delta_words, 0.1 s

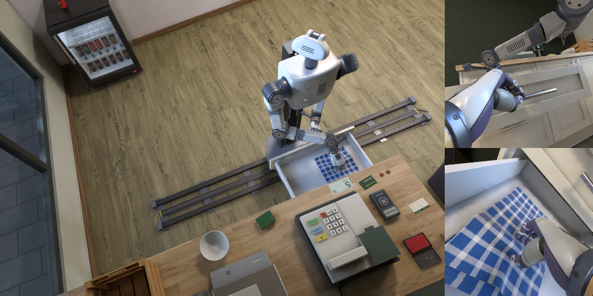R 514 1945 867, 0 100 0, 48 0 -88, 39, tips 15 17 125, 21 72 125, 4 71 125, -12 71 122, -27 74 109. L 357 1918 1060, -40 42 -82, -18 84 52, 0, tips 13 -44 122, 21 -49 124, 4 -57 126, -12 -57 122, -28 -56 109. Base. Camera 2579, -11 87 47, 99 13 0

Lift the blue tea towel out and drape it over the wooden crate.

R right 2 down 1 near 3 close 10t500506500i500495500m500495500r500494500l500496500 L down 1 tipaway 0t507468481i497517490m501516492r501506498l501503499 B500500500
